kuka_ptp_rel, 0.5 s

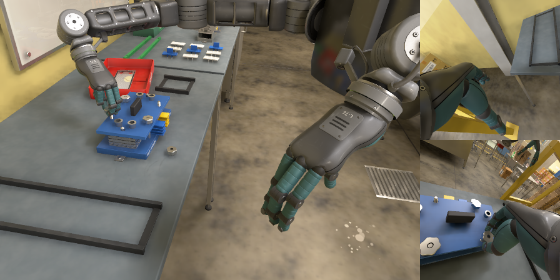R joints 84 47 -87 52 124 -92 -97, 599 -359 101, -1 0 -100, -21 98 0, 22, tips 15 29 124, 24 67 126, 6 64 125, -10 44 55. L joints 59 56 -39 126 57 -98 51, 497 235 229, 0 0 -100, -100 0 0, 96, tips 15 12 123, 21 -106 124, 4 -106 125, -12 -107 122. Torso joints 263. Base. Camera 792 433 533, -46 -69 -56, -85 53 5

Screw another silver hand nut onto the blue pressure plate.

R: PTP_REL {A1 0.41, A2 -0.18, A3 0.22, A4 -0.28, A5 -0.10, A6 -0.51, A7 0.24}
R: GRIP(7.0)
L: PTP_REL {A1 0.05, A2 -0.07, A3 -0.03, A4 -0.08, A5 -0.04, A6 0.00, A7 -0.03}
